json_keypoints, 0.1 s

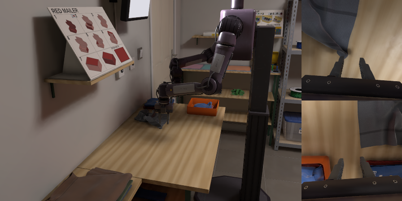R 439 -129 877, 5 0 -100, 99 10 5, 40. L 445 140 827, 1 0 -100, -99 -15 -1, 38. Base. Camera 2 1700 1512, 30 -90 -32, -95 -31 -2
{"right": {"points": [432.7, -128.9, 997.3, 409.1, -131.7, 875.9, 468.8, -125.4, 879.0]}, "left": {"points": [444.3, 139.7, 947.4, 416.6, 135.3, 827.1, 474.0, 143.8, 827.6]}, "base": [0.0, 0.0, 0.000]}

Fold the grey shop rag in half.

{"right": {"points": [458.5, -116.4, 974.4, 433.0, -119.6, 853.4, 492.6, -112.0, 855.6]}, "left": {"points": [446.0, 135.9, 952.1, 418.4, 132.6, 831.4, 479.0, 139.4, 832.8]}, "base": [0.2, 0.1, 0.000]}
